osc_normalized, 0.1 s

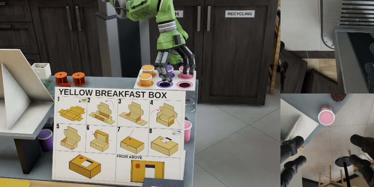R 715 -291 1028, 33 -2 -94, 4 100 0, 71, tips 18 -43 146, 18 44 146, -18 44 147, -18 -45 147. L 77 189 630, -25 0 -97, 0 -100 0, 126, tips 18 74 147, 18 -74 147, -18 -74 147, -18 74 147. Base. Camera 1596 -1004 1604, -73 47 -50, 56 83 -5

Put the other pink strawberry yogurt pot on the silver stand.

[0.074, -0.014, 0.024, -0.005, -0.002, 0.039, -0.13, 0.000, 0.000, 0.000, 0.000, 0.000, 0.000, 0.000, 0.000, 0.000, 0.000, 0.000, 0.000, 0.000, 0.000, 0.000, 0.000, 0.000, 0.000, -1.00, 0.000, 0.000, 0.000, 0.000, 0.000, 0.000, 0.000, 0.000, 0.000, 0.000, 0.000, 0.000, 0.000, 0.000, 0.000]
